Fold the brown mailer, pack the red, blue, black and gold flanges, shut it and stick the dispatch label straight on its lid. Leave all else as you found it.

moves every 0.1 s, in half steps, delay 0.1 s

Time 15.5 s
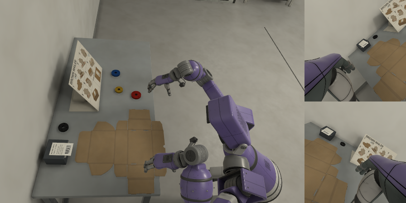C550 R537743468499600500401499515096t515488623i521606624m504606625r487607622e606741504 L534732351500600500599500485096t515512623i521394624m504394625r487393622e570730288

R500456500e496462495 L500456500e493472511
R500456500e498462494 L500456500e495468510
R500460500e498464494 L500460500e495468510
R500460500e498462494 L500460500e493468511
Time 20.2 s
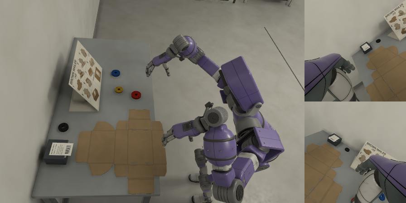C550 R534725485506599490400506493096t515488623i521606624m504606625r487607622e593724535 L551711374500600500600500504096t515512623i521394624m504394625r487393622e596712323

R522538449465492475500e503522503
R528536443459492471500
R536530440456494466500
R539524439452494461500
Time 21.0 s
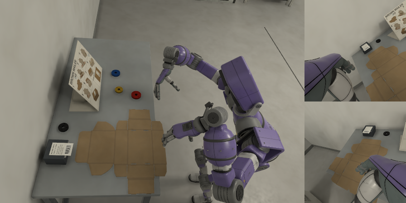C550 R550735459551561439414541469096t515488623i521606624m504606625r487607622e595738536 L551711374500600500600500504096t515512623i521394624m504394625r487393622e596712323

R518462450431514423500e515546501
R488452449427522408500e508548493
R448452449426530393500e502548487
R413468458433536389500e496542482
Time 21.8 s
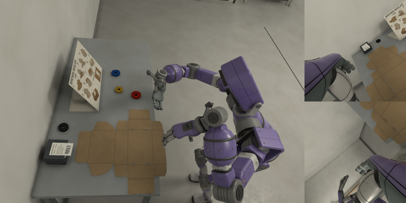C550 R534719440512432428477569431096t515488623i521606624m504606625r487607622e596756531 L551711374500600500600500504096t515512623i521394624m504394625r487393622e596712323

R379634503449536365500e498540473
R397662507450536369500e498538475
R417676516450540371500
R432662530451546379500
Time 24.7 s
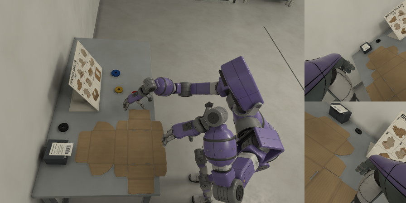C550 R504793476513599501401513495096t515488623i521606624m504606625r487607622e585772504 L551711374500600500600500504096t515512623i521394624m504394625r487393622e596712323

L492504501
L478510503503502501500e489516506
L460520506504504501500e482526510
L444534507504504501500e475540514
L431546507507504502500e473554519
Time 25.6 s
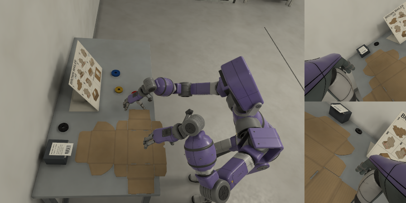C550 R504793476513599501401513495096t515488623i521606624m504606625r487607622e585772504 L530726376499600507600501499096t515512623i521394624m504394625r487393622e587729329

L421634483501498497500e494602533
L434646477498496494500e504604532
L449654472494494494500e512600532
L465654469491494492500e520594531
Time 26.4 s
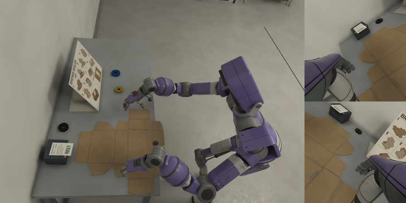C550 R504793476512599501401512495096t515488623i521606624m504606625r487607622e585772504 L509780367508600504600491504096t515512623i521394624m504394625r487393622e590767342

L504538492e511520507
L501514497
hold
hold
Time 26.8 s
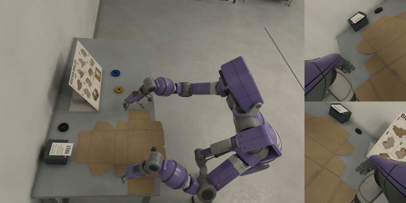C550 R504793476513599501401513495096t515488623i521606624m504606625r487607622e585772504 L510793364512599501599488505096t515512623i521394624m504394625r487393622e593772344

R500536500 L500534500
R500570500 L502568499
R502580499 L502582499497500499500
R500568500501500502500 L500568500
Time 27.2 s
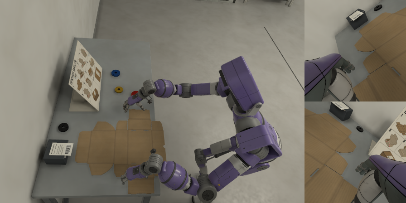C550 R504798476513599501401513495096t515488623i521606624m504606625r487607622e587774504 L510798364512599501599488505096t515512623i521394624m504394625r487393622e595775344

R503554501 L503552501
R504540501 L504540501
R513520500 L513520500
R523510501 L523510501
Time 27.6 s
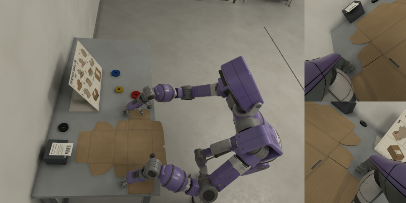C550 R504811476512599501401512495096t515488623i521606624m504606625r487607622e590779503 L510811364513599500599487505096t515512623i521394624m504394625r487393622e598779345

R536506501 L534506502
R543506503m500497501 L542506501m500503501
R551506503m500496501 L551504501m500504501
R558506503m500495501 L555504501
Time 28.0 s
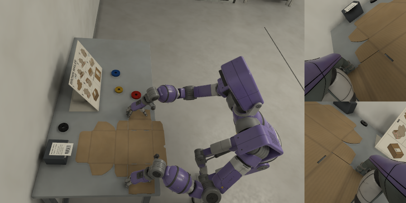C550 R510813476510599501401510495096t515488623i521606624m504609624r487607622e596782507 L516813365511599500599489505096t515512623i521394624m504391624r487393622e603782342

R555506501 L551506501m500505501
R547506502499502496500m500495502 L542506501
R536506501m500495502 L534506500
R528506502i500499501 L525504500501502496500i500501501m500505502
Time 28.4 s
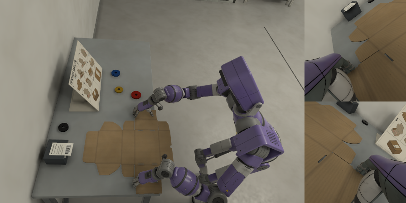C550 R521813477510600501401510495096t515488623i521607624m504608625r487607622e603785511 L526813365510599500599490505096t515512623i521393624m504392625r487393622e611785338

R517506501m500494501 L516504499
Rm501494501
R504508501m501494501 Lm500505501
hold
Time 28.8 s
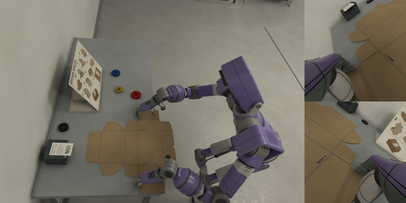C550 R524813477510600500401510496096t515488623i521605625m504607625r487607622e606786513 L529812365511599500599489504096t515512623i521395625m504393626r487393622e613785337

R504502499 L500502500
R501470496m500494501 L491472497
R498436488497500499500i500502499 L477442493503496497500t500498501i500503501m500502500r500503500
R511422467488504514500i500502499m500501500 L463432489515484493500t500496502r500505500
R530434444474508529500m500504499 L460448487530472488500t500481504i500510503m500503500
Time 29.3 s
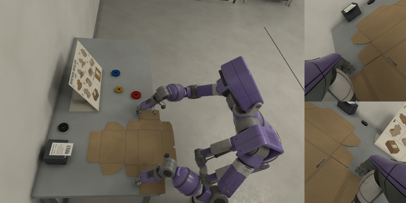C550 R524806476510599500401510496096t515488623i521604625m504601626r487607622e603784512 L527807364512599501599488505096t515512623i521397625m504397626r488394622e610783337

R548458422461512544500i500503499m500504499 L462464487543460484500t500498501i500501500m500499500
R556474407456514552500m500503499 L466478486549452482500t500486502i500507501m500505500
R563484396451516556500 L467484488553448481500t500507498i500495498m500501499
R563488396451516556500 L467484488551448484500i500496499
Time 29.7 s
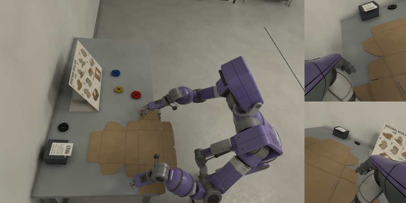C550 R532796460481595476402481505096t515488623i521604625m504606625r487607622e617794509 L519798363518593533593473526086t515502626i521403627m504398626r488398622e600779342

R560502397451516556500 L465486488551448482500t500509498
R551516404456514552500e661532392 L465488488551450482500m500499500
R542536403472508536500e613512414 L462488491553448481500
R528550409e548502447 L464488493551448484500
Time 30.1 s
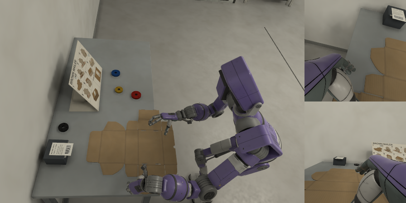C550 R542795438444567452418451528096t515488623i521605625m504606625r487607622e649806490 L512794362509570571573447542093t515507624i521399626m504399625r488398622e594776346

R514554431497500503500e510502472 L464492493551448482500
R506548452e496502489 L467494494551448482500
R503528476e495502497 L470494497551450482500
R501510491 L473496500551450482500
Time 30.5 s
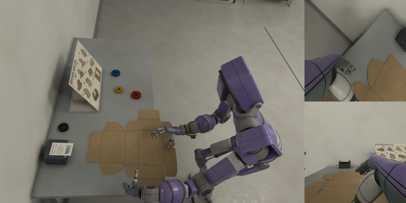C550 R546805423439561450421447531096t515488623i521605625m504606625r487607622e654806482 L503791361485538591548422540093t515507624i521399626m504399625r488398622e591775350

L476502503551448482500
R500504500 L475506506549450482500
R500512500 L464516513538462488500
R500524500e501498508 L457530522523476493500
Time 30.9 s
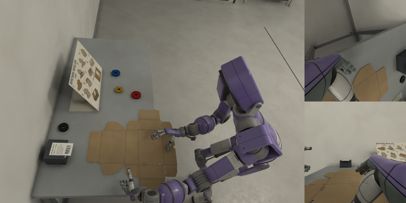C550 R546806422439561449421447531096t515488623i521605625m504606625r487607622e654806482 L497790361457510590527407523093t515507624i521399626m504399625r488398622e592779356

R500532500e497498516 L460540527511488496500
R500532500t499498499e494500514 L473542527
R500520500 L479530538
L480512548
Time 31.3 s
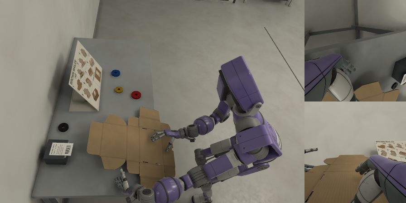C550 R546812422439561449421447531096t516489623i521605625m504606625r487607622e654806484 L488797366444498583519403511093t515507624i521399626m504399625r488398622e589778361

L479500553
L479500553
R500502500 L479500553
R497500499497498497500t498499500 L480500550
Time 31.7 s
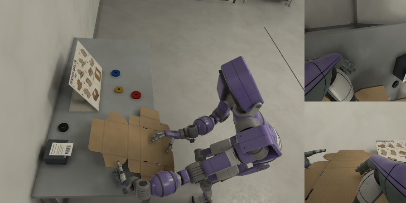C550 R546812422439561449421447531096t516487623i521605625m504606625r487607622e653806485 L484798377444499583520403512093t515507624i521399626m504399625r488398622e587777366

R490494488479492479500 L489494537
R482488476461484462500t498500500 L495490525
R479484467451480453500
R481490468454480454500t500501500e415486544
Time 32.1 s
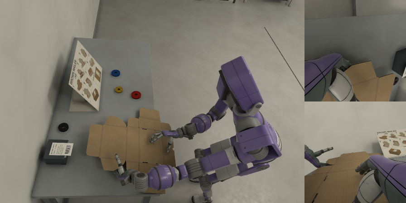C550 R545811419451560437413464533096t514486622i521605625m504606625r487607622e646806489 L481797385444499583519403512093t515507624i521399626m504399625r488398622e585776370

R490512480469488470500e452488528
R498536494488496489500t501501500
R502534499
Rr497496502
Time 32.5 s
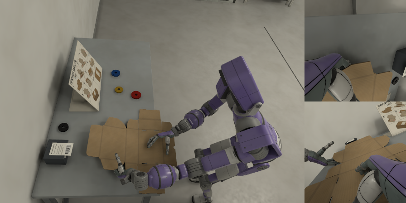C550 R543812414469552420405490530096t514488623i521605625m504607625r492610620e635804495 L481797386444499583519403512094t515507624i521398625m504399625r488398622e585776371

Rr493495502
Rr492494502
Rr491494502 Li500502500
Rr491493503
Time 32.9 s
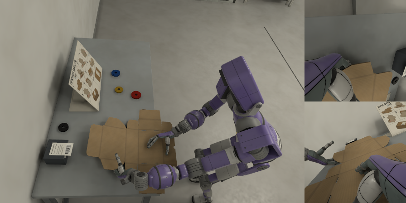C550 R543813414469552421405488530096t515488623i521605625m506607625r493610620e636804495 L481797386444499583519403512094t515507624i521398625m504399625r488398622e586776371

Rr491492503
Rr490492503 Lt500501500
Rr490491503 L507498508492510513500i500499501m500499500r500499500
Rr490491503 L520496517481524533500t500501500
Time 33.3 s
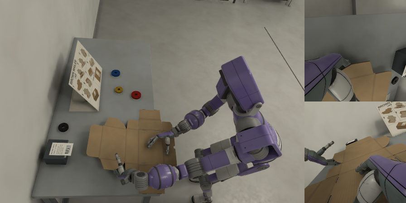C550 R543812414468552421405488530096t515488623i521605625m505607625r492610620e636804495 L481797386445499583521403512094t515508624i521399625m504399625r488398621e586776371

Rr491491503 L530482516478530549500e535540485
Rr491490503 L538464507478532555500e542540459
Rr490490503 L548452499481534559500e547536443
Rr490489503 L556448497485532557500e546530452
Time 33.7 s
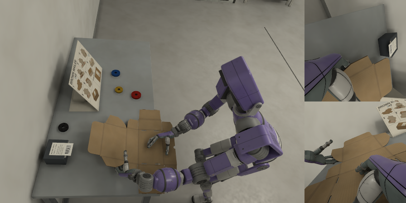C550 R543812414468552421405487530096t515488623i521605625m505606625r491609621e636804495 L489791388465498594556420519096t515509624i521396625m504397625r487397622e592783367

Rr490489503 L564454496487530557500i500503501
Rr489488504 L570460495489528556500i500504501
L572470494490524554500m500502500
Rr489487504 L578476496490520554500i500504501
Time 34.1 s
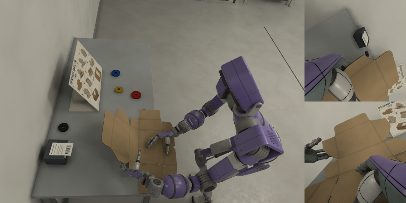C550 R542812414468552421405487530096t515488623i521605625m504606625r490609621e636804495 L504782387486498599587452511096t515509624i521396625m504397625r487397622e602790360

Rr488487503 L579486498492516549500i500504501
L580494500494512546500m500502501
Rr488487503 L584502500491510543500i500504501
Rr488487503 L584508500489506537500e579528492
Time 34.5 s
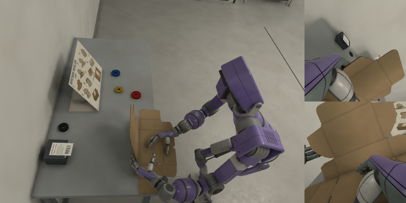C550 R542812414468552421405486529096t515488623i521605625m504606625r489608622e636804495 L521780387495502600599486505096t515509624i521398625m504397625r487397622e614797360

L580518502491502530500i500504501e583524490
Rr488486502 L576526503492502528500
L572530502495502523500i500503501e575516504
L566534502497502518500i500498500e572510496
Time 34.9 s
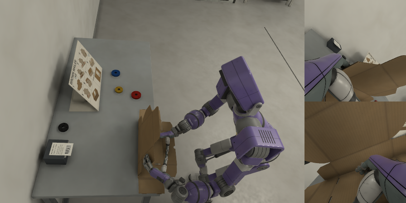C550 R542812414468551420405486529096t515488623i521605625m504606625r488608621e636804495 L539784387495509599599509504094t515509624i521402626m504398626r487395621e631803359

R504522499r488486503 L558536503500502513500i500496499r500503501e561508501
L549538501502502512500i500496499m500500499e552506506
Rr488485503 L540538502502502512500r500505501e546500500
L536542501501500510500m500499500e542500499
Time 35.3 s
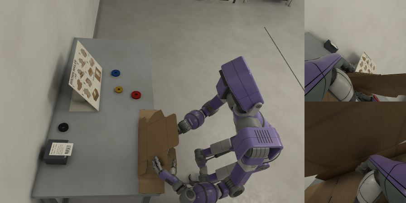C550 R542811414468551420405486529096t515488623i521605625m504606625r488608621e636804495 L550791388495509599598520503095t515509624i521398625m504399625r487395621e645805360

L503508501500500500500m500499500r500505501e506498492
L454460500500502485500
L413436498500502475500r500505501
L394438496503500470500
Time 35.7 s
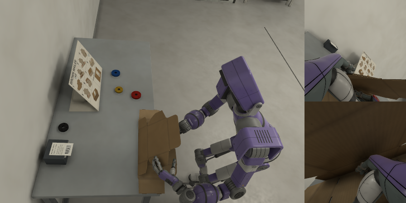C550 R542811414468551420405486529096t515488623i521605625m504606625r487608621e636804495 L547789388496509600599517503096t515509624i521398625m504398625r488399622e646804357

Rr489484503 L383454495509498463500
L377470497513498456500r499500500
L378486499515494449500
L387500500513486443500r500498500
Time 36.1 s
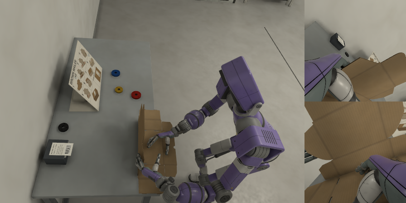C550 R542811414468551421405486529096t515488623i521605625m504606625r487607621e636804495 L523780387498502600599488502096t515509624i521398625m504398625r487400622e623797350

R502502506501500489500 L412510480509484449500r500497500
R500474513503496491500 L442512449505486463500
R495466516514478498500r492487503 L462514428503486470500
R488474514526456510500r496495501 L472518425504488472500t500501500i500499500m500499500r500499500
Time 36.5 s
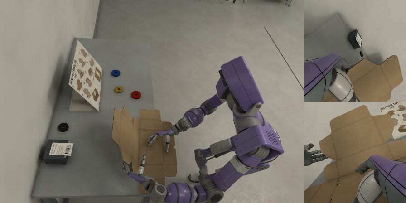C550 R542808415471554421404487525096t515488623i521605625m504606625r478594624e633803497 L506781380489497599589456509096t515509624i521398625m504398625r487397622e608788347

R481482519535440518500r504509499 L481526428497498476500t500504499i500497499m500496500r500496500
R479490521540436519500r507513497 L496536434486512483500i500497499
R478492524540436519500r508512497 L515542453475526493500
R478494524538438519500r506506498 L531544484467536502500
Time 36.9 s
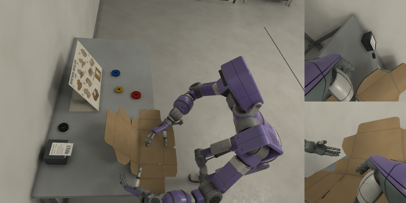C550 R540805418492570429404474485096t515488623i521605625m504606625r480600623e611786517 L503787367489502599582444510096t515511623i521396625m504394625r487394622e602780341

R479494526536440520500r504503499 L533538517472532505500
R479494526534444521500 L523532541484518503500
R478494524534444521500 L514524556
R481496521536442520500 L504518560498502501500
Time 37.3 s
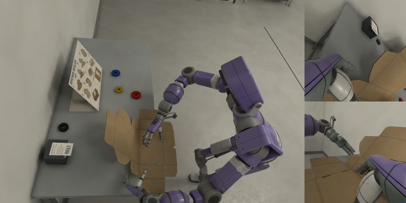C550 R536805425508588453428472436096t515488623i521605625m504606625r487607621e591759524 L510796370509520597585447503096t515513623i521394624m504394625r487393622e599777340

R482496516538436519500 L499510551
R486498515540434521500 L498504526
R487500512538434521500 L501502508
R487508512538438521500
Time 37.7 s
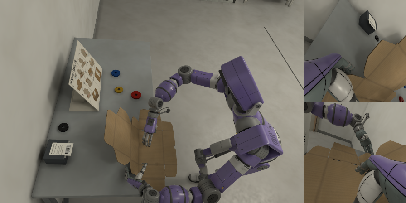C550 R532805430508598484469487406096t515488623i521605625m504606625r487607621e582751518 L510798379510521597585447503096t515513623i521394624m504394625r487393622e601781343

R485518511533448519500e468480453
R481536512520470510500
R480550510
R485550505
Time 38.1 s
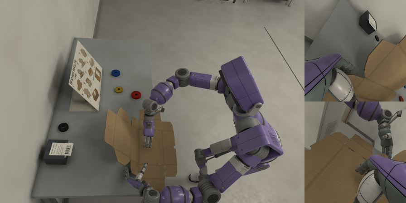C550 R529809433500600503499503400096t515488623i521605625m504606625r487607621e576748508 L510798378510521597585447503096t515513623i521394624m504394625r487393622e601781343

R492536501
R497530503
Rm497501502
Rm497501503
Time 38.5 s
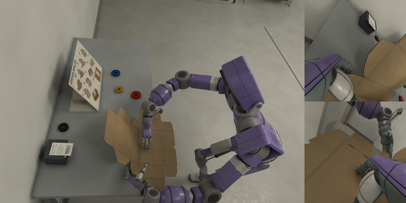C550 R527814433499600500500500400096t515488623i521605625m507606623r487607621e576752506 L511798379510521597585447503096t515513623i521394624m504394625r487393622e601781343

Ri500502499m496501503
Rm496501503
Rm495501503
Ri500502499 L493504498
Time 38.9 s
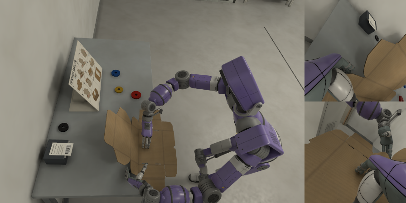C550 R527814433499600499500499400096t515488623i521603625m507606624r487607621e576752507 L511798379510521597585447503096t515513623i521394624m504394625r487393622e601781343

Rm494501503
hold
Rm493502503
Rm493502502
Rm492502502
hold
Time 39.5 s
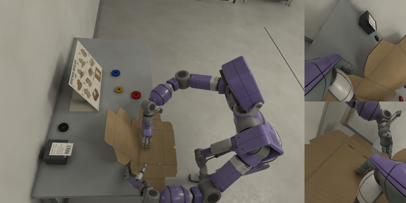C550 R527813433499600498501498400096t515488623i521601626m506605626r487607621e576753507 L511798379510521597585447503096t515513623i521394624m504394625r487393622e601780343

Rm492503501
hold
L503500497497504503500
Rm493501500 L520494491490514509500
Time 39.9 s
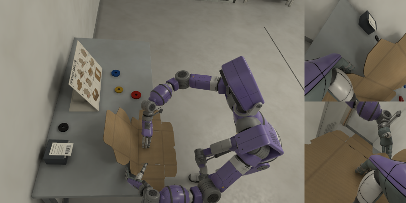C550 R527813433499600498501498400096t515488623i521601626m504607626r487607621e576753507 L510798379510521597585447503096t515513623i521394624m504394625r487393622e601781343

L539492485482528523500
L558500484469548541500
L560508485462558552500
L546512487465558547500
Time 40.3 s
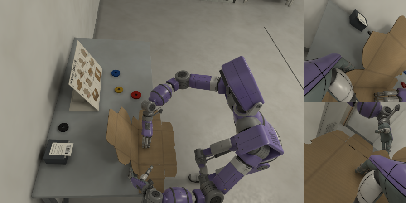C550 R527814433499600498501498400096t515488623i521601626m504607625r487607621e576753507 L519797376523537590592462492096t515513623i521393624m504394625r487393622e604780339

Ri500506498 L527512491469548535500i500502501
L520512491470546531500
L519510494470544531500
Ri500501500m494500502 L516506499472542530500i500503501
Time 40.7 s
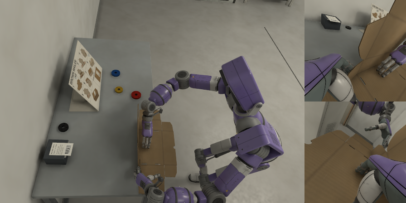C550 R527814433499600498501498400096t515488623i521604625m503607625r487607621e576753507 L527800373536564568593483466096t515513623i521393624m504394625r487393622e604778336

L513504502472540532500
Rm495500502 L512504505473540534500i500504501
L512504511472542538500
L509500527469552548500i501503501
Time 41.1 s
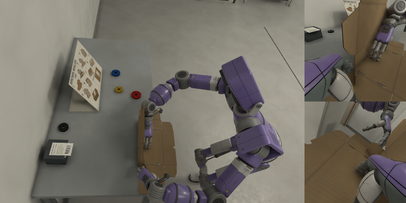C550 R527814433499600498501498400096t515488623i521606624m504607625r487607621e576753507 L531802372534586537579495439096t515513623i520394624m504394625r487393622e604776334

Rm495500502 L500500540467558555500
Rm495500502 L484502549470560556500
L469508548478554549500i502499500
L462512546484548541500i501498500
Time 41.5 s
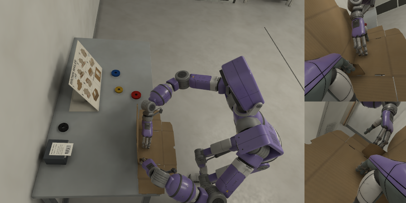C550 R527814433499600498501498400096t515488623i521606624m504607625r487607621e576753507 L532802377511599510554502416096t515513623i520397625m504394625r487393622e604777335

L464516539488538529500i500498500
L464518532491528518500r500499499
L465522528493520511500
L466526524494514508500r500498499
